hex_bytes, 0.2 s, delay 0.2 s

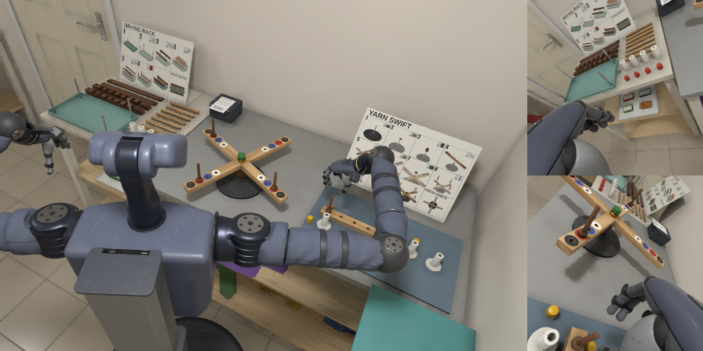R 301 860 849, 0 100 0, -73 -1 69, 37, tips 15 20 124, 24 73 125, 6 73 125, -10 40 66, -22 39 59. L -580 766 831, 0 100 0, -1 0 -100, 96, tips 15 12 123, 21 -106 124, 4 -106 125, -13 -107 122, -28 -104 102. Base. Camera 1009, 5 69 72, 100 -7 0

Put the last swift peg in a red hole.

8037FD80E8008008009C4800800800800800800800800800800800800800800800800800800800800800000800800800800800800800800800800800800800800800800800800
